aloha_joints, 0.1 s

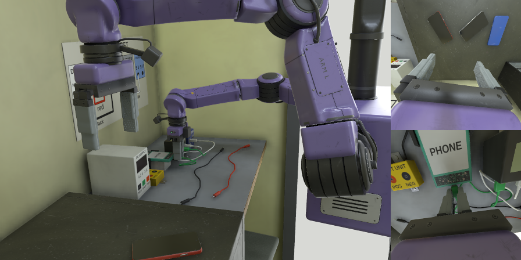R joints 98 23 73 57 74 97 -8, 643 -185 53, 2 1 -100, 17 -98 -1, 13. L joints 165 -15 -42 92 54 -105 -8, 418 405 342, 1 0 -100, 0 100 0, 94. Torso joints 737. Base. Camera 22 838 512, 45 -84 -29, -89 -46 -5
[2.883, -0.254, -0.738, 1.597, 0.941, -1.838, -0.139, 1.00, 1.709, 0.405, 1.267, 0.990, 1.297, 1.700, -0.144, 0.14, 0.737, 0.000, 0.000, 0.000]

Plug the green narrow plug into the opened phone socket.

[2.883, -0.254, -0.738, 1.597, 0.941, -1.838, -0.140, 1.00, 1.686, 0.355, 1.280, 0.893, 1.295, 1.661, -0.166, 0.00, 0.737, 0.000, 0.000, 0.000]
